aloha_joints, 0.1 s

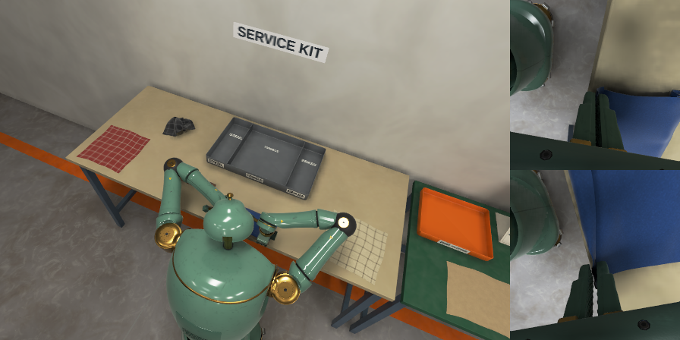R joints 137 28 -103 142 -104 88 -4, 349 -95 36, 10 0 -100, 99 -3 10, 7. L joints 120 32 -87 144 132 -109 55, 351 105 36, 11 0 -99, 99 -3 11, 2. Torso joints 157. Base. Camera -241 -193 1287, 59 18 -78, 37 -93 7
[2.091, 0.560, -1.526, 2.505, 2.306, -1.907, 0.955, 0.02, 2.390, 0.497, -1.793, 2.480, -1.809, 1.529, -0.076, 0.06, 0.157, 0.000, 0.000, 0.000]

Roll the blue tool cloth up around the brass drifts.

[2.081, 0.563, -1.527, 2.498, 2.306, -1.906, 0.944, 0.05, 2.383, 0.499, -1.797, 2.474, -1.806, 1.527, -0.084, 0.06, 0.157, 0.000, 0.000, 0.000]
